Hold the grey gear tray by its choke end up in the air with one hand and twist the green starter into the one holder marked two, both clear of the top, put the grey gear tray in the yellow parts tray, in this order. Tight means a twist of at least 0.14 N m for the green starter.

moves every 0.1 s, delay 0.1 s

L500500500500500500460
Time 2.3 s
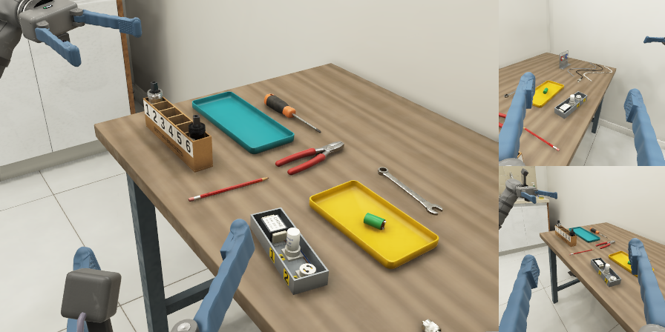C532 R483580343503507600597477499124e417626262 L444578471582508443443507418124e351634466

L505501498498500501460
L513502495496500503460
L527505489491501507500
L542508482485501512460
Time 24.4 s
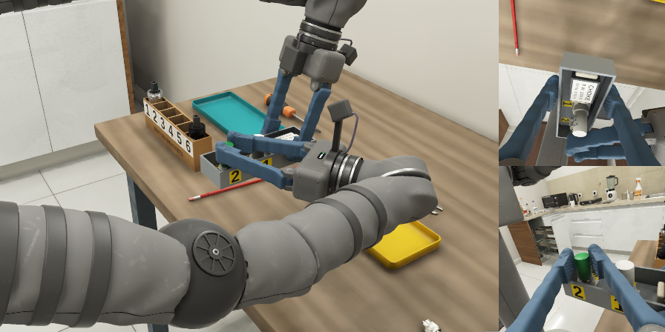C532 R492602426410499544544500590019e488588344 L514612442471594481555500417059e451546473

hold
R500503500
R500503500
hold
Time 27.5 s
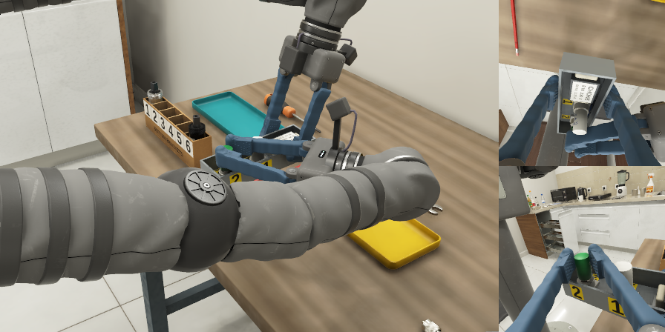C532 R491603426407502537537497593019e487581354 L514612442471594481555500417059e451546473

R497497499500504501500 L498500497499503501500
R496498499500506501500 L497500496499504501500
R495499499500508501500 L496500494499505502500
R494498498500509501500 L495501492499506502500
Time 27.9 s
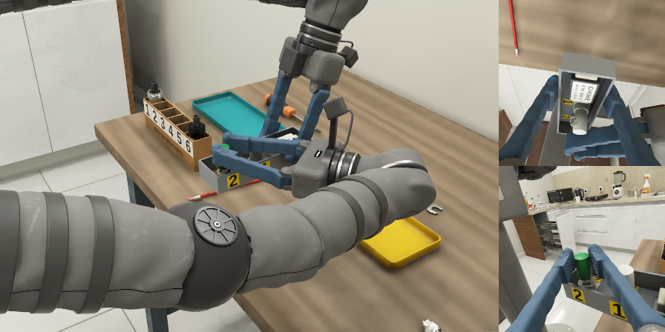C532 R490603426409502541541497591019e489584345 L513613441470594481553500415059e452546472

R492499498499510501500 L494500491499507502500
R492499497499511502500 L494501491499508502500
R492500497499510502500 L494500491499508502500
R493501497500510502500 L494501491498507502500
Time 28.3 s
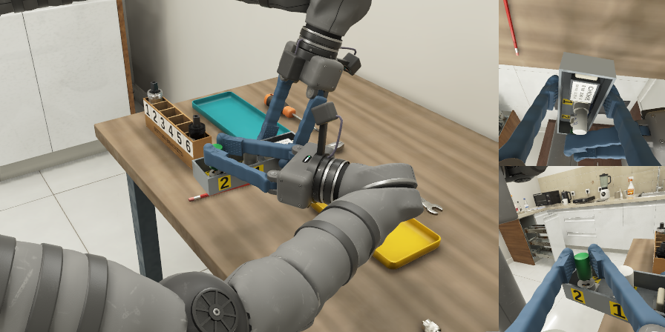C532 R487602425414501550550499586019e489594332 L512613438467593483546500411059e452546471

R494502498500508501500 L495500492499506502500
R494502498500506501500 L495500494499505502500
R496502499500504501500
L498499498499502501500
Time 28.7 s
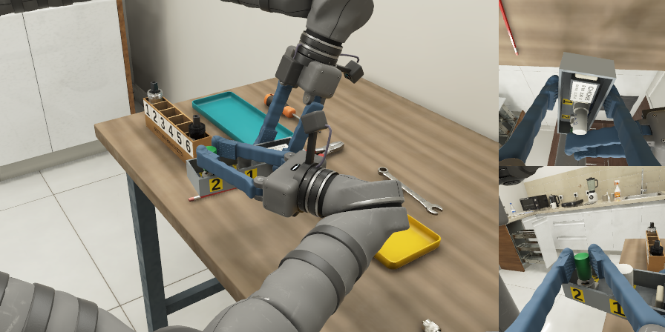C532 R485603425418500558558499582019e486601323 L510614435464592484539500408059e453546469

L499499499
hold
hold
hold
R499501499499502500500
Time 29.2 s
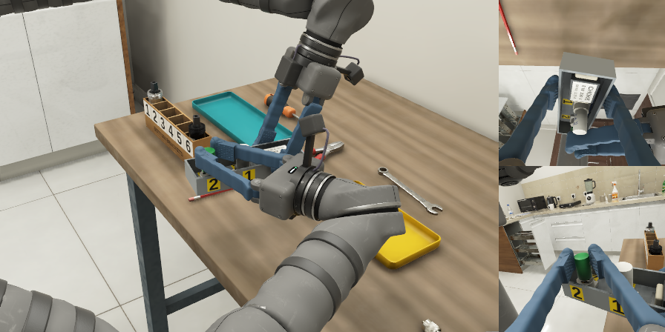C532 R485603424419500559559500581019e485602321 L510614435463592484538499408059e453546469

R499501499499504499500
hold
hold
R500501500
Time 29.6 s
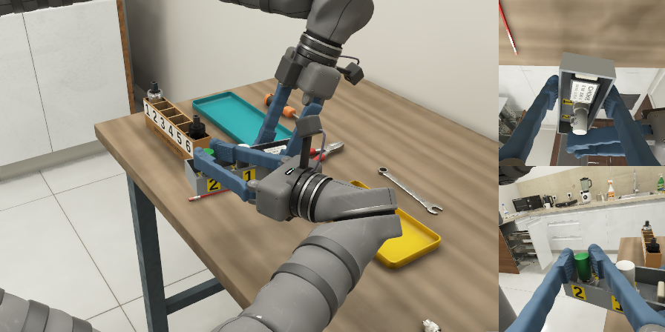C532 R485603424421501561561500579019e484604319 L510614435464592484539499408059e453546469

hold
R500502500
R500502500
R500502500
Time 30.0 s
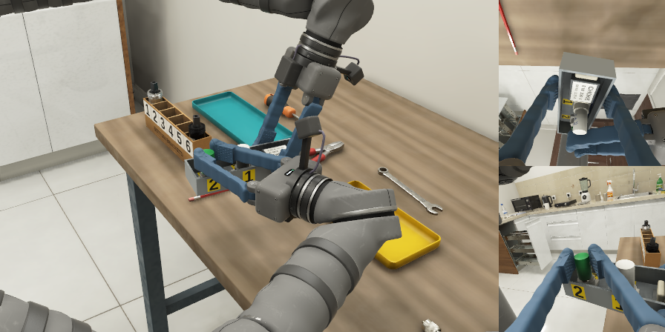C532 R485604424421501562562500579019e484604318 L510614435464592484538499408059e453546469

hold
hold
hold
hold
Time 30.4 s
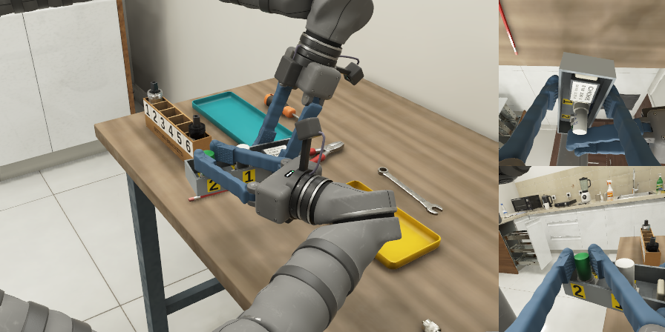C532 R485604424421501562562500579019e484604319 L509614435464592484539499408059e453546469

R500500500500499500500
R500501500501498500500
R500502500501500500500
R500502500500503500500
R500502500500502500500
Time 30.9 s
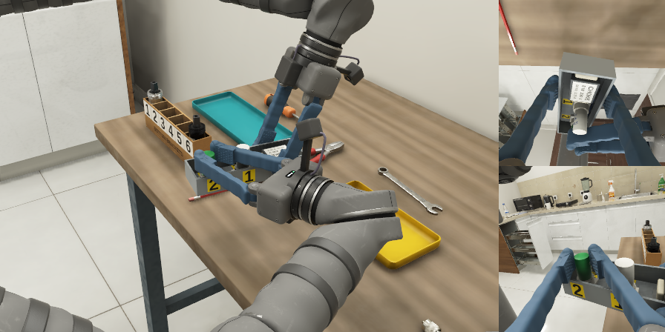C532 R485605424421501561561500579019e484604319 L510614435464592484539499408059e453546469

hold
R500501500500499500500
hold
hold
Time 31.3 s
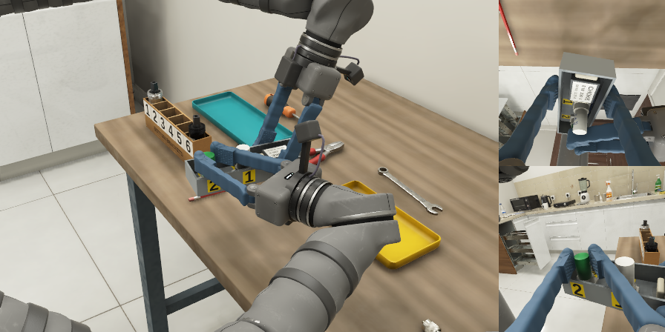C532 R485605424422501562562499578019e484604318 L510614435464592484538499408059e453546469

hold
R500501500500503500500 L499498501500499501500
R500501500500506500500 L498498502500497501500
R500501500500511500500 L497498504500494501500
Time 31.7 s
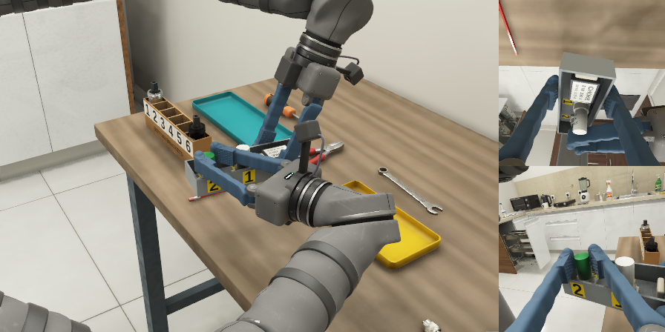C532 R485605424422501563563499578019e484604318 L509614435464592484539499408059e453546469

R500501501500515501500 L496498506500492501500
R500500501500517501500 L495498507500491501500
R500500501500518501500 L495498507500490501500
R501500501500518501500 L495498507500490501500
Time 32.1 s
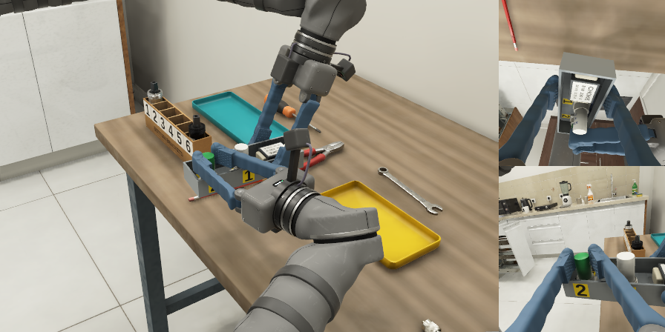C532 R485605425433501574574499567019e479610311 L508614437465592481547500412059e451547473

R501500501500519501500 L494498507499490501500
R501500500500519501500 L494498507499490500500
R501500500500519500500 L494498506500490500500
R501500500500518500500 L494498506500490500500
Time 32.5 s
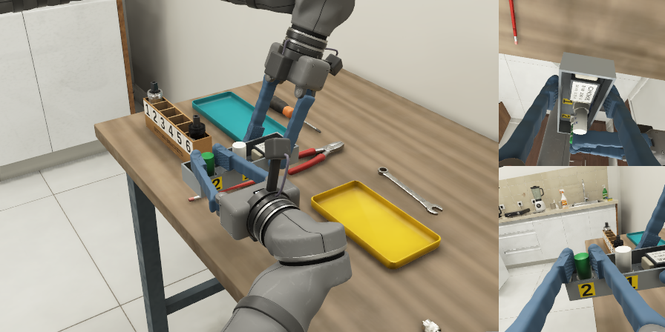C532 R485605425450501587587499550019e472617301 L507614440468592477557499418059e448548478

R501500501500518501500 L494498506500490501500
R501500501500518501500 L494498506499490501500
R502500501500519501500 L494498506499490501500
R501500500500517501500 L494498505499491501500
